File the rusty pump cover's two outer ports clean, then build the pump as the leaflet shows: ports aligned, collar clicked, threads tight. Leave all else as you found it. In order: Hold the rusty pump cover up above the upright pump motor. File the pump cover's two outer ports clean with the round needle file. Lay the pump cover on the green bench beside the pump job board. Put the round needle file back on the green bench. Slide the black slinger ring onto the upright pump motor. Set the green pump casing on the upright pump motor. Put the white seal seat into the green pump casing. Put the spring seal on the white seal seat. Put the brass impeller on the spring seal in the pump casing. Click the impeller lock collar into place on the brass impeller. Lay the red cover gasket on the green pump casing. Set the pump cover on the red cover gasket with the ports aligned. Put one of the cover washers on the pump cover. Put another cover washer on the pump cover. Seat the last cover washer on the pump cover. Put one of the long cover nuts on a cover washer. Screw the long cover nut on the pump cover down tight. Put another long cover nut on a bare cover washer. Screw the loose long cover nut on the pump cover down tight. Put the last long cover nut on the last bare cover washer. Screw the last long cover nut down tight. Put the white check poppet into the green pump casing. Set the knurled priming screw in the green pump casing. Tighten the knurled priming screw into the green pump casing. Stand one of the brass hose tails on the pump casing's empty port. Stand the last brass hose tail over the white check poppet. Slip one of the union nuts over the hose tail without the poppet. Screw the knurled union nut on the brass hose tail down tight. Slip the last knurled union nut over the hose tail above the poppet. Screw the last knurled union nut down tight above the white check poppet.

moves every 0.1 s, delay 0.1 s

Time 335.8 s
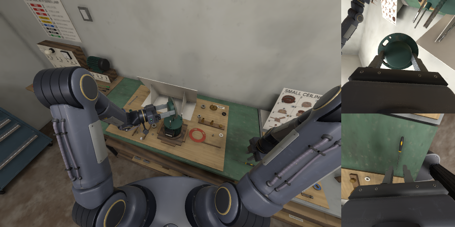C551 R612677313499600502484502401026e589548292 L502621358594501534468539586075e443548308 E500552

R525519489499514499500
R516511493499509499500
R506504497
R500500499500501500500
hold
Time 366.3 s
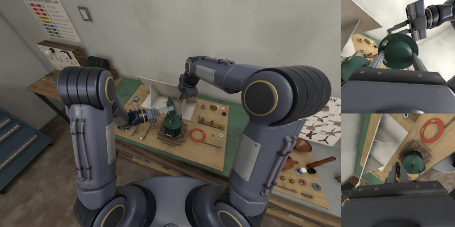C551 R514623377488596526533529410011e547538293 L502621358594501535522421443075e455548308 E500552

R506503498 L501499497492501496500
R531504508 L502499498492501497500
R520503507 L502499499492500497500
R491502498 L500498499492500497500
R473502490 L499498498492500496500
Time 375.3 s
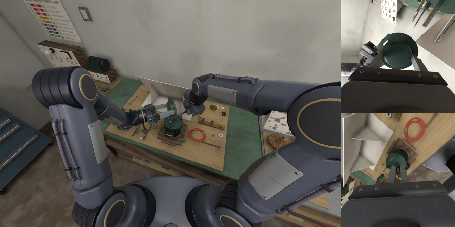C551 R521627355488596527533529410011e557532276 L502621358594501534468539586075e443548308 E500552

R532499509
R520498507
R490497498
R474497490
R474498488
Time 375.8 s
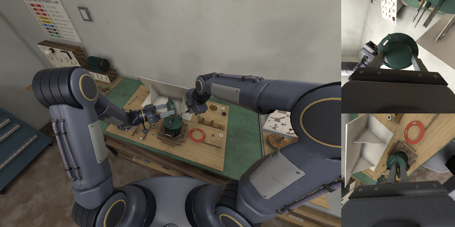C551 R523626355488596527533529410011e558533276 L502621358594501534468539586075e443548308 E500552

R483499491
R494499496
hold
hold
R523499507
R540499513
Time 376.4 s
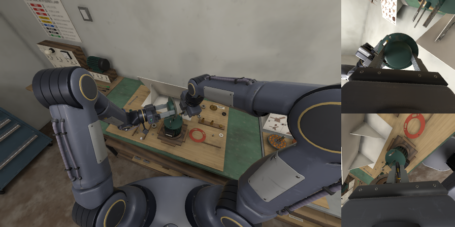C551 R519626354487596526533529410011e558532276 L502621358594501534468539586075e443548308 E500552

R523498508
R490497498
R473497491
R477498489
R506499498
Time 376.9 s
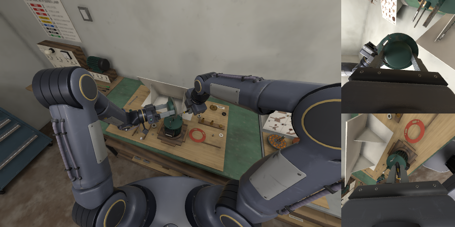C551 R522625355488596526533529410011e558532276 L502621358594501534468539586075e443548308 E500552

R532499508
R519498507
R490497499
R473497491
R477498489
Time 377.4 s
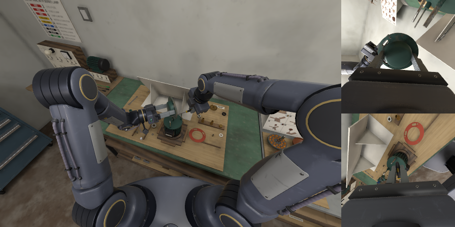C551 R525625356488596526533529410011e558533276 L502621358594501534468539586075e443548308 E500552

R506499498
R531500509
R519499507
R491499499
R473499491
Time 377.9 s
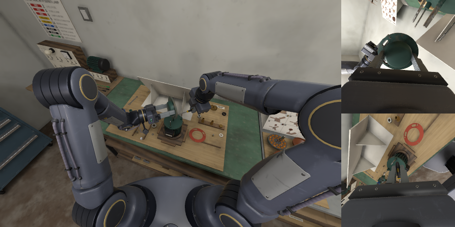C551 R526625356487596526533529410011e559533276 L502621358594501534468539586075e443548308 E500552

R477500490
R506501499
R531501509
R520500508
R490499499
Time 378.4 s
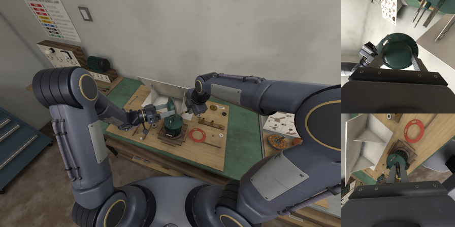C551 R529625357487596527532529410011e560533276 L502621358594501534468539586075e443548308 E500552

R473499491
R477500489
R506501499
R531501509
R519500507
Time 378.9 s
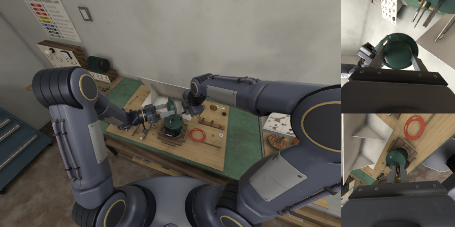C551 R525626356487596527533529410011e560533276 L503621358594501534468539586075e444548308 E500552

R491499499
R473500492
R476500490
R506501499
R532501509
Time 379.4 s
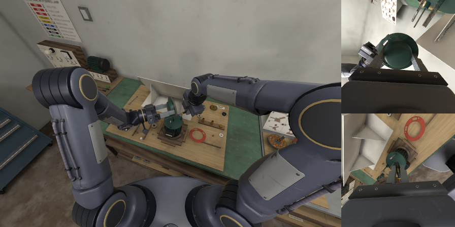C551 R523626355488596527533529410011e558533276 L502621358594501534468539586075e444548308 E500552

R520500508
R490499499
R473499491
R477500489
R506500499
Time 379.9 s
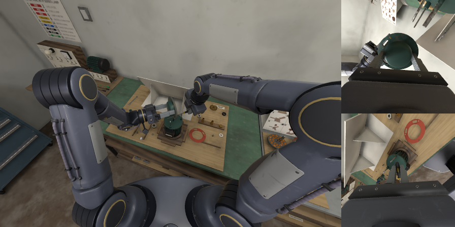C551 R522627355487596527533530410011e557533276 L502621358594501534468539586075e443548308 E500552

R531500509
R520499507
R491497499
R474497491e486498498
R477498489
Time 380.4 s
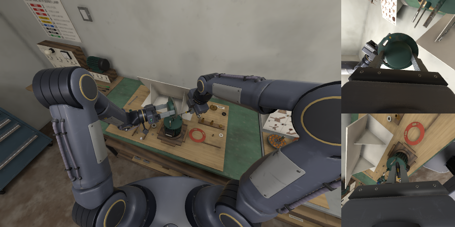C551 R525626356488596526533529410011e557533277 L502621358594501535468539586075e443548308 E500552

R506499498
R532499508
R520498507
R490497499
R473497491
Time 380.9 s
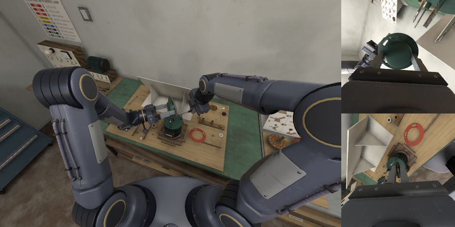C551 R527626357487596526533529410011e558533276 L502621358594501534468539586075e443548308 E500552

R476498489
R506499498
R531499508
R520498507
R491497499
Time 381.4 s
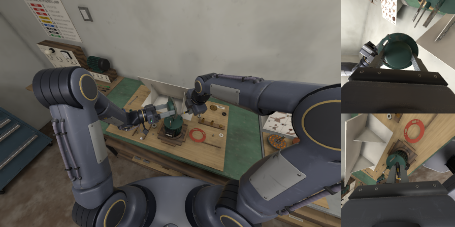C551 R528626357487596526532529410011e559533276 L502621358594501534468539586075e443548308 E500552

R473497491
R477498489
R506499498
R531499508
R520498507
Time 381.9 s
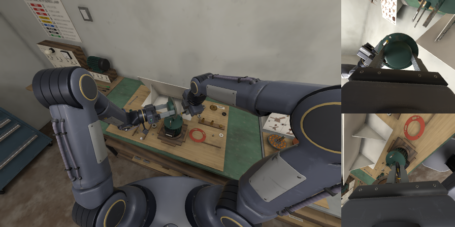C551 R525625356488596527533529410011e560533276 L503621358594501534468539586075e444548308 E500552

R490497499
R473497491
R472498488
R483499491
R494499496
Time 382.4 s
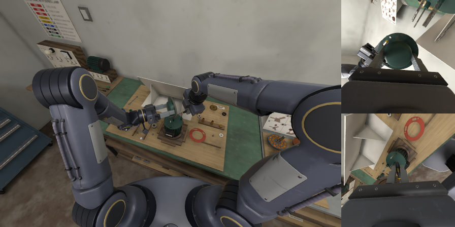C551 R520625353488596527533529410011e557532275 L502621358594501534468539586075e443548308 E500552

hold
hold
R511501502
R523503505
R536504508
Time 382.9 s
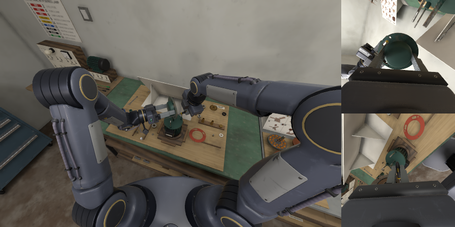C551 R524625355487595527533530410011e559532275 L503621357594501534468539586075e443548308 E500552

R541503510
R537502510
R528501508 L500498499502500500500
R516500505 L499498499514500504500
L500498499527500509500
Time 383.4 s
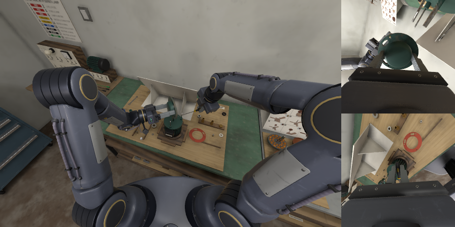C551 R540627360487596527533529410011e564533276 L502621358594501534467531589075e443548308 E500552

L500498499533500512500
L500498498534500512500
L500499498533501512500e507501501
L500499499534501512500
L500498499534500512500
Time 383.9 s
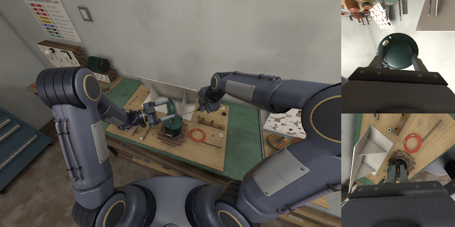C551 R540627360487596527533529410011e563533276 L502621357594501534468466589075e446548308 E500552

L500498499534500512500
L500499499534500512500e507501501
L500499499532501511500
L500498499520500507500
L500498499507500502500
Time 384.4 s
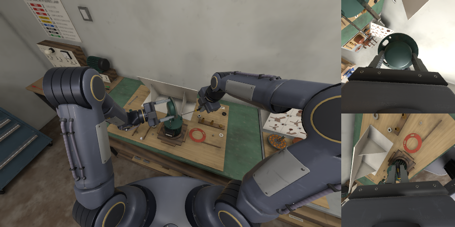C551 R540626360487596527533529410011e564533276 L502621358594501534480420556075e448548308 E500552

hold
L500498499
hold
hold
R496498497
R493498496
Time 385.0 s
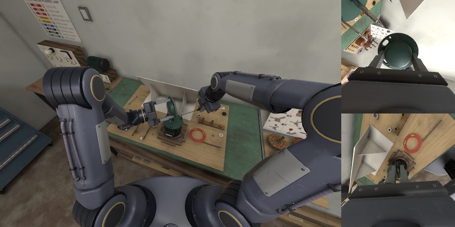C551 R539626359487596527532529410011e563533276 L502621358594501534481420556075e448548308 E500552

R492499496
R493500496
R493499496
R494499497
R496499497
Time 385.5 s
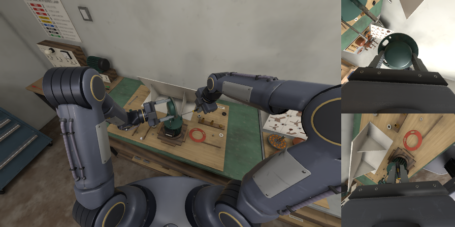C551 R536626358487596527533529410011e563533276 L502621358594501534480420556075e448548308 E500552

hold
R500499499
hold
R498499499
R491496497
R483493496
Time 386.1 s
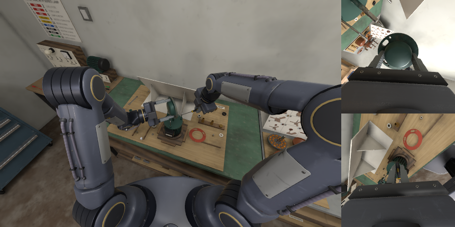C551 R534626358487596527532529410011e562533275 L502621358594501534480420556075e448548308 E500552

R476492496 L499498498497500498500
R473493495 L499498499493500497500
R472495491 L500499499492500497500
R479496489 L501499498492500497500
R507496498 L502499497492500496500
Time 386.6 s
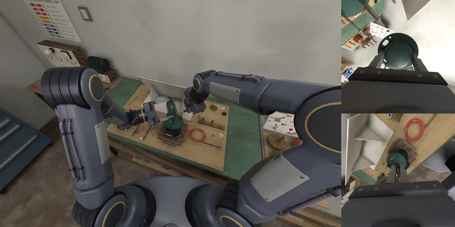C551 R521623354488596527533529410011e558532274 L502621358594501534477427565075e447547308 E500552

R532496508 L502498498492500496500
R520495508 L501499499492500497500
R490494500 L500498499492500497500
R473494492 L499498498492500496500
R477495489 L500499497492501496500
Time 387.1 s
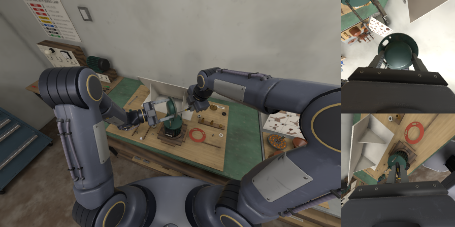C551 R523620355488596527533529410011e560532274 L502621358594500535472441576075e446547308 E500552

R506496498 L502499497492501497500
R531496509 L502499498492500497500
R519496509 L501499499492500497500e502500501
R489495501 L500499499492500497500
R473495493 L499498498492500496500
